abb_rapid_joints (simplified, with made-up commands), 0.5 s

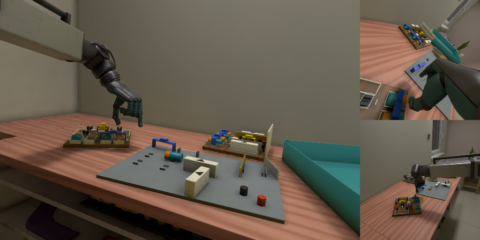R joints 12 81 200 -37 -77 88, 715 -252 91, 0 1 -100, -4 -100 -1, 36, tips 15 10 122, 15 85 123, 6 36 86, -8 31 78, -18 32 70. Torso joints 703. Base. Camera -6 -466 244, 98 7 -18, 8 -99 6
MoveAbsJ [12.2,80.6,199.6,-37.1,-76.7,87.9], v10, fine, tool0;
g_MoveTo 35.7;
Set_thumb [15.4,10.1,121.9];
Set_index [15.4,85.1,122.8];
Set_middle [6.0,36.5,86.4];
Set_ring [-8.4,31.0,77.9];
Set_little [-18.2,32.0,70.0];
Set_torso [702.8];
Set_base [0.0,0.0,0.0];

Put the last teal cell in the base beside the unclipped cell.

MoveAbsJ [23.8,80.2,185.2,-37.7,-75.9,87.2], v300, fine, tool0;
g_MoveTo 35.9;
Set_thumb [15.4,9.8,121.9];
Set_index [15.4,85.2,122.3];
Set_middle [5.9,36.5,86.5];
Set_ring [-8.4,30.7,77.9];
Set_little [-17.9,32.9,69.9];
Set_base [0.0,-0.1,0.0];
